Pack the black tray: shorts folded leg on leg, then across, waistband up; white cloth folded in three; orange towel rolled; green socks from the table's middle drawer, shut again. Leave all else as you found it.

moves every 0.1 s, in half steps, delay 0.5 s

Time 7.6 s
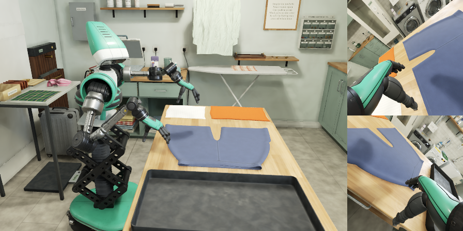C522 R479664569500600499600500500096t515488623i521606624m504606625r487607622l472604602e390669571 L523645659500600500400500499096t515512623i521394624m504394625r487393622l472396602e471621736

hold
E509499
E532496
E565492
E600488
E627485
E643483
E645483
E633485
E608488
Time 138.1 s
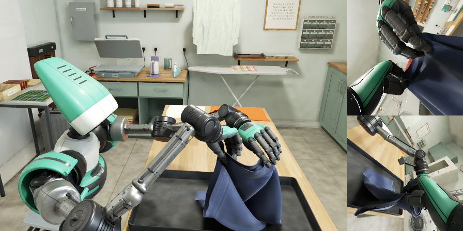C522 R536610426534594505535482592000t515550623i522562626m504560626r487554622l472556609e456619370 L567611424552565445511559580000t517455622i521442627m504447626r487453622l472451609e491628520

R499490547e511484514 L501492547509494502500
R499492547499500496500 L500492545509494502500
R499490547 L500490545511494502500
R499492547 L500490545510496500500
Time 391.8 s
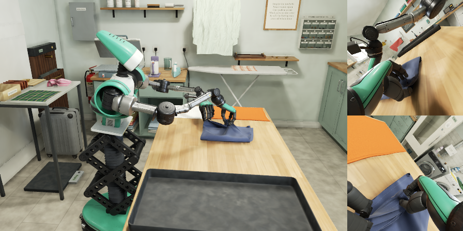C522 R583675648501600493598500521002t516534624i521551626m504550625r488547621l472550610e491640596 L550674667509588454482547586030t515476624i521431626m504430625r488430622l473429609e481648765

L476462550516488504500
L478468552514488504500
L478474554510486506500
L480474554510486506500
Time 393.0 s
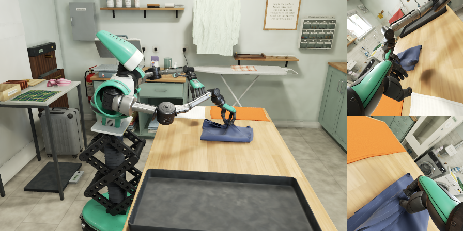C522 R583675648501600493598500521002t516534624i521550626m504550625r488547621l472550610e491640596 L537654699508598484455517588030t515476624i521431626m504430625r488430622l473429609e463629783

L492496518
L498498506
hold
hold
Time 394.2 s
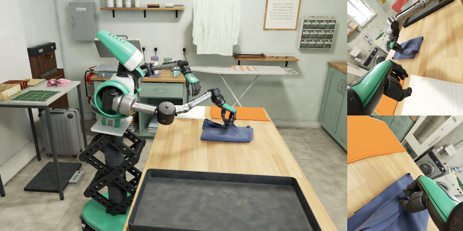C522 R583675648502600491598500520002t516533624i521550626m504550625r488547621l472550610e491639597 L531650715505600493444509582030t515476624i521431626m504430625r488430622l473429609e452625787

R502498510474510490500e504482540
R504496510474510490500e502476542
R504498510474510490500e500476546
R504498510474510490500e496484550
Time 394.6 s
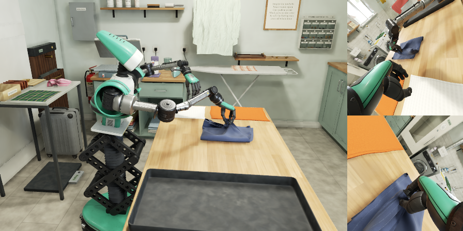C522 R584675649507597475599496514002t515533624i521550626m504550625r488547621l472550610e492637603 L531650715505600493444509582030t515476624i521431626m504430625r488430622l473429609e452625787

R504496510476510490500
R502498508480508492500
R500498506486504494500
R500498502492502496500
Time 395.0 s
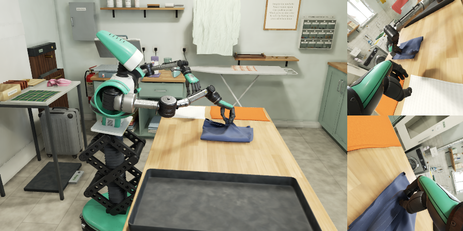C522 R585675650510591460599493509002t515534624i521550626m504550626r488547621l472550610e493634609 L531650715505600493444509582030t515476624i521431626m504430625r488430622l473429609e452625787

hold
hold
hold
Rt504532486i498481491
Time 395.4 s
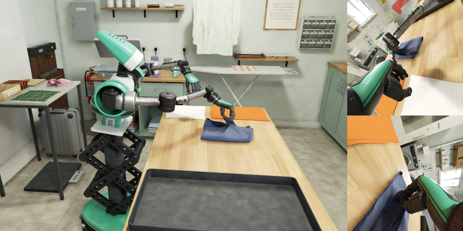C522 R585674652513581443599487504002t515534624i521550625m504550626r488547621l472550610e492632621 L531650715505600493444509582030t515476624i521431626m504430625r488430622l473429609e452625787

R500500502t502518493i500494497m500502499r499510502l497508502
Rt500494500i501520502m500520501r499524503l497522502
R500498502t500477500i500530500m500533501r500533501l501534500
R500498500t499471500i499534499m500527499r501523499
Rt500479500i499519498m500513499r501510498
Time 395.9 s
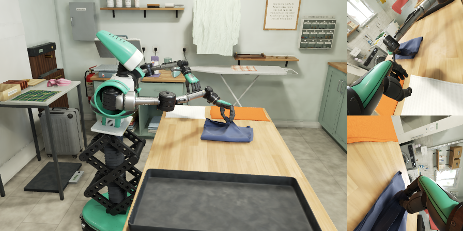C522 R585674652513580442599486504002t515534624i521550626m504550626r488547621l472550610e492632622 L531650715505600493444509582030t515476624i521431626m504430625r488430622l473429609e452625787

Rt500492500i499507499m500506499r500507499l501506498
Rt500499500m500503500r500505499
Ri500499500
Rt500501500
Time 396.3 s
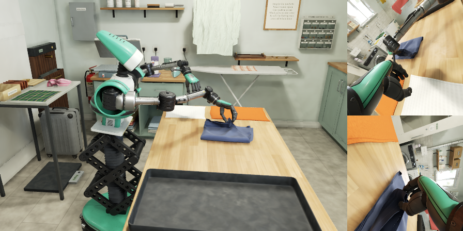C522 R586674652514580442599486504047t515516624i522578626m504579626r487578623l471581611e492632622 L531650715505600493444509582030t515476624i521431626m504430625r488430622l473429609e452625787

hold
R500498500
R500498502
R500498504
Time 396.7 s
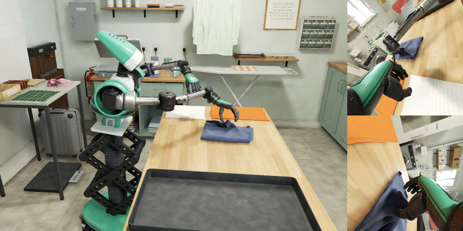C522 R586674652514580442599486504061t515509624i521585625m504584625r487584622l472587609e492632622 L531650715505600493444509582030t515476624i521431626m504430625r488430622l473429609e452625787

R500498504
R500498504
R500496504
hold
R500498504
R500498504
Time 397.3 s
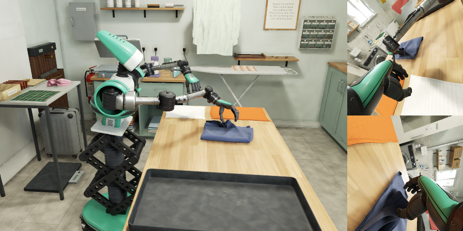C522 R586674653513580442599486504060t515509624i521584625m504584625r488584621l472587609e492632623 L531650715505600493444509582030t515476624i521431626m504430625r488430622l473429609e452625787

hold
R500498502
hold
hold
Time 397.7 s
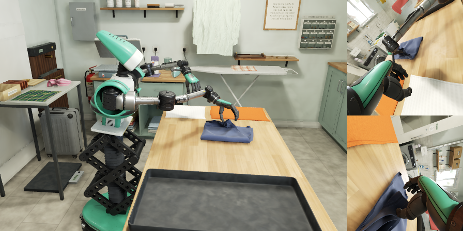C522 R586673653513580442599486504060t515509624i521584625m504584625r488584621l472587609e491632624 L531650715505600493444509582030t515476624i521431626m504430625r488430622l473429609e452625787

hold
R500482508504500502500
R500466514510498504500
R498452520514498504500
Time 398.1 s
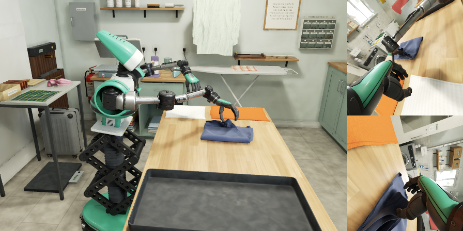C522 R586673654513580442599486504060t515509624i521584625m504584625r488584621l472587609e491632625 L531650715505600493444509582030t515476624i521431626m504430625r488430622l473429609e452625787

R498452518516498506500e500468498
R498460510520494508500e506466476
R498472500522488508500e512472452
R496482492522486508500e510480436
R494484490522486510500
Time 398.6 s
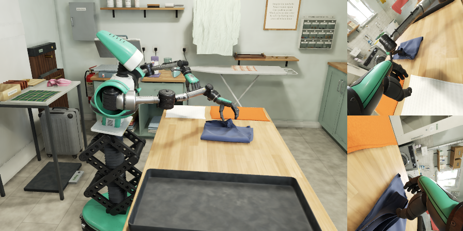C522 R586669656513583445599488504060t515509624i521584625m504584625r488584621l472587609e491629625 L531650715505600493444509582030t515476624i521431626m504430625r488430622l473429609e452625787

R490488486522486510500
R492486484522486510500
R492488478522486510500
R490490476524486510500
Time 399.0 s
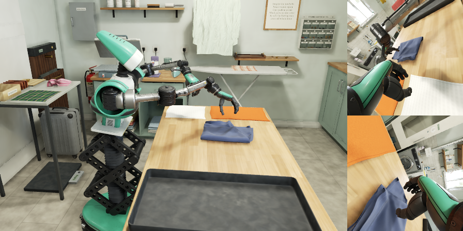C522 R585663659511589456599491507060t515509624i521584625m504584625r488585621l472587609e492624621 L531650715505600492444509582030t515476624i521431626m504430625r488430622l473429609e452625787

R488494468524486510500
R488494464522486510500
R488496456522488510500
R488496452522488508500
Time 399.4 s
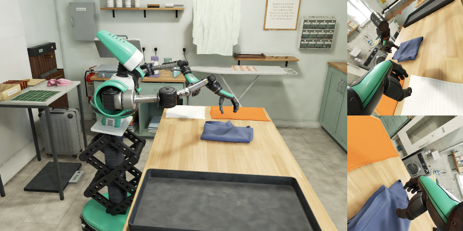C522 R584659656509596472598496517060t515509624i521584625m504584625r488585621l472587609e494623606 L531650715505600492444509582030t515476624i521431626m504430625r488430622l473429609e452625787

R490498456518490506500
R490498466512492506500
R494498482506496504500
hold
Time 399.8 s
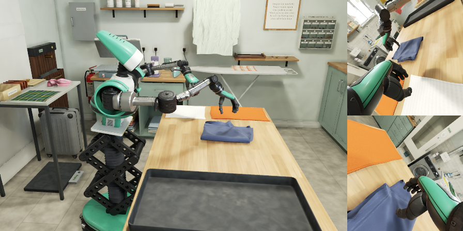C522 R581658650504599488596499526060t515509624i521584625m504584625r488585621l472587609e492626593 L531650715505600492444509582030t515476624i521431626m504430625r488430622l473429609e452625787

hold
R500500500500500500500
hold
R500500492500498500500 L502500490502502500500t500506500i500494499m500494500r500494500l500494500
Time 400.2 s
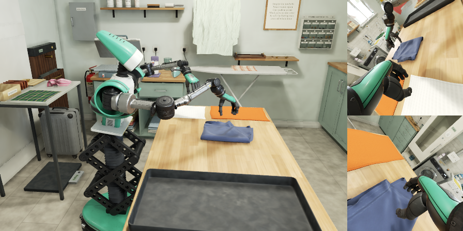C522 R579658643500600500595500533060t515509624i521584625m504584625r488585621l472587609e490629585 L531650715505600493444509582030t515476624i521431626m504430625r488430622l473429609e452625787

R498500482500494500500 L506502470502506498500t500512500i500489499m500489500r500489500l500488500
R498500466502490498500 L510504446504512498500t500514500i500486500m500487500r500486500l500486500
R498500454502486498500 L514506422504516496500
R498502444502484498500 L516508408504518494500e572512466
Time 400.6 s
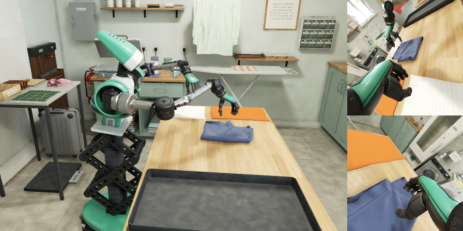C522 R579658642500600500594500533060t515509624i521584625m504584625r488585621l472587609e490629585 L531650715505600493444509582030t515476624i521431626m504430625r488430622l473429609e452625787

R498504446502482498500 L516510404504520494500
R498504450502482498500 L516512408504520494500
R498506454502482498500 L516514408504520494500
R500506456502482498500 L516514408504518494500
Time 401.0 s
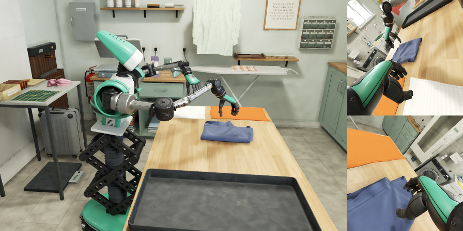C522 R579658638501600501593499537060t515509624i521584625m504584625r488585621l472587609e488630581 L533651708506600494449508586054t515488624i521418625m504418625r488418622l473415609e461628784

R502504458500482498500 L514514408504518494500
R502504464500482498500 L514516408504518494500e558504438
R500506468500482498500 L514516408504520492500
R502508470502482498500 L514516408506518494500
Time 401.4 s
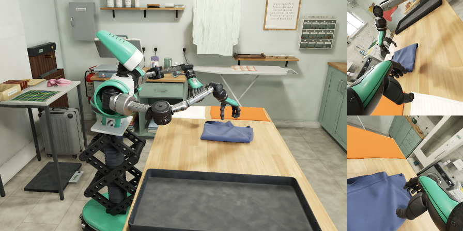C522 R579658627503600502587497549060t515509624i521584625m504584625r488585621l472587609e485633575 L536653689509600496461507592059t515490624i521416625m504416625r488415622l473413609e477630774

R504510472504484498500 L514518410508516494500
R504512476504486498500 L514520410508512496500
R504514478502486498500 L512522408508512496500
R504518478502484498500 L512522408510512496500
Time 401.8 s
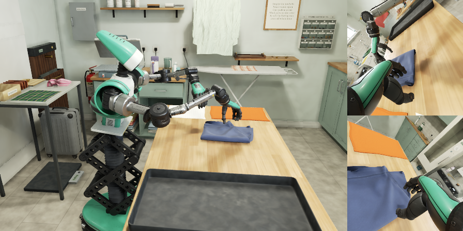C522 R579659620504600503581495558060t515509624i521584625m504584625r488585621l472587609e484633573 L539656672511599498473505596059t515490624i521416625m504416625r488415622l473413609e486632765

R506520480502484498500 L512524410510514494500e530490410
R508522480502486498500 L512524410508512496500
R508524482502486498500 L512526410508512496500
R508524486502484498500 L512528410508512496500
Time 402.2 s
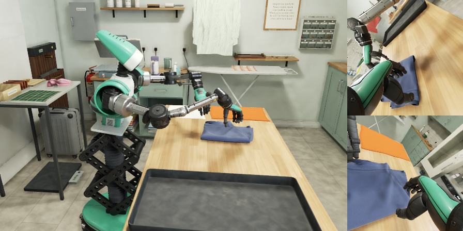C522 R580662614505600505573493568060t515509624i521584625m504584625r488585621l472587609e484635572 L543661652514599503485500599059t515490624i521416625m504416625r488415622l473413609e499632744

R508526488502484498500 L512530412510514494500
R508524490502486498500 L510526422508512496500
R506518494502490498500 L506520440506508496500
R504510498 L504512464502504496500
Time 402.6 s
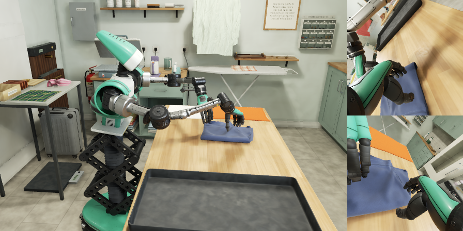C522 R581666610506600507565491575060t515509624i521584625m504584625r488585621l472587609e485636574 L546666633517598508494493600059t515490624i521416625m504416625r488415622l473413609e504631725

R502504500500498498500 L502504486500502498500
L502500498
hold
hold
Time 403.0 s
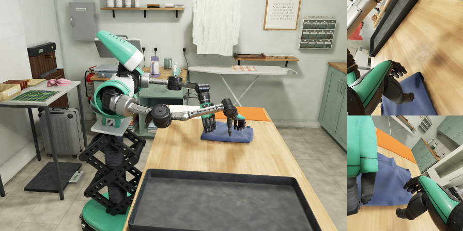C522 R583672608506599510557488582060t515509624i521584625m504584625r488585621l472587609e487636579 L548671617520597513502486599059t515490624i521416625m504416625r488415622l473413609e503631706

R500506500 L500508500
R500516500 L500516500
R500526500 L500526502
R500532500 L500532502
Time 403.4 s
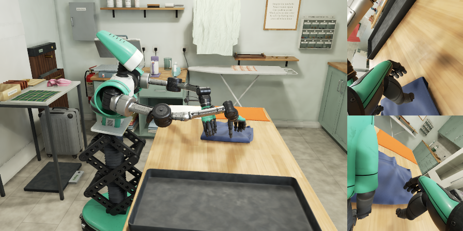C522 R584673608507599510555487582060t515509624i521584625m504584625r488585621l472587609e487636579 L549672613521597514503485599059t515490624i521416625m504416625r488415622l473413609e503631703

R500536500 L500536500e498510502
R500536500 L498534500
R498528500 L498528500
R498520500 L498520500
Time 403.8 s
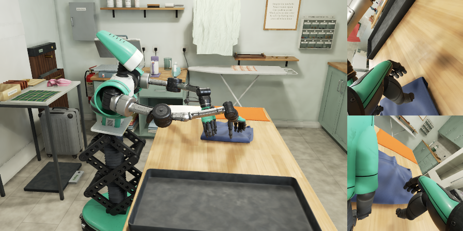C522 R584674607507599510555487582060t515509624i521584625m504584625r488585621l472587609e487637579 L549674613521597514503485599059t515490624i521416625m504416625r488415622l473413609e503632703

R500508500 L500508500
L500504500
R500502500
hold
